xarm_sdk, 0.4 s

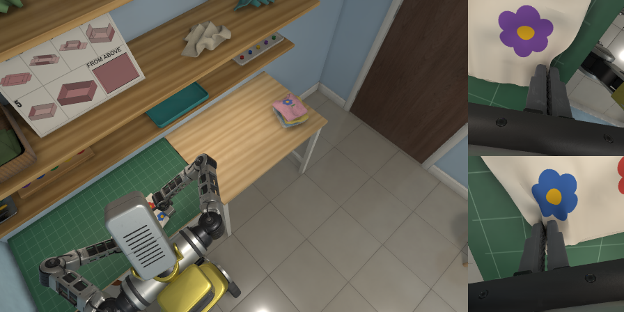R 380 -147 781, 3 1 -100, 99 12 3, 5. L 320 85 781, 2 0 -100, -98 -22 -2, 2. Base. Camera -280 -73 2303, 38 -32 -86, -68 -73 -3
right.set_servo_cartesian([379.9, -147.2, 781.4, 178.1, -0.2, 97.0])
right.set_gripper_position(40)
left.set_servo_cartesian([319.8, 84.7, 780.6, -178.8, -0.1, -77.5])
left.set_gripper_position(18)
base.move(0.0, 0.0, 0.0)

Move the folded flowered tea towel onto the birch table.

right.set_servo_cartesian([379.8, -148.5, 831.0, 177.0, 0.1, 102.9])
right.set_gripper_position(44)
left.set_servo_cartesian([324.2, 91.1, 831.2, -177.6, 0.1, -77.4])
left.set_gripper_position(0)
base.move(0.1, 0.0, 0.0)
